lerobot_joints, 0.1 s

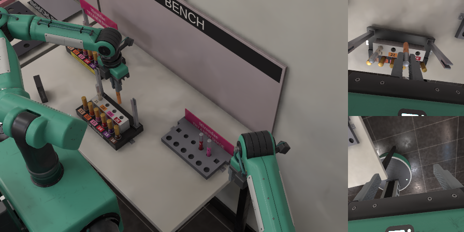R joints 109 63 -86 120 -72 103 -120, 459 -294 282, 0 0 -100, 0 -100 0, 110. L joints 116 70 -111 125 99 -87 57, 453 333 173, 0 -1 -100, 7 -100 1, 12. Torso joints 563. Camera -82 -697 1434, 38 50 -78, 78 -63 -3
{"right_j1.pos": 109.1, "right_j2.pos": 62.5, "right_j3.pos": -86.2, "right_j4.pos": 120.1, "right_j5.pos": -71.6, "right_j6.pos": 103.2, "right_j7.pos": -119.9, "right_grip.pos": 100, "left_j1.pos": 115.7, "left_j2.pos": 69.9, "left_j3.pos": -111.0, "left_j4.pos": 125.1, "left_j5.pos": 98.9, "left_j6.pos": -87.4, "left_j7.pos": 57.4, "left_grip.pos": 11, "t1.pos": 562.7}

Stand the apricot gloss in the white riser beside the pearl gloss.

{"right_j1.pos": 109.2, "right_j2.pos": 62.4, "right_j3.pos": -86.2, "right_j4.pos": 120.0, "right_j5.pos": -71.6, "right_j6.pos": 103.3, "right_j7.pos": -120.0, "right_grip.pos": 100, "left_j1.pos": 116.5, "left_j2.pos": 76.3, "left_j3.pos": -110.8, "left_j4.pos": 128.2, "left_j5.pos": 97.9, "left_j6.pos": -90.1, "left_j7.pos": 54.8, "left_grip.pos": 0, "t1.pos": 562.5}
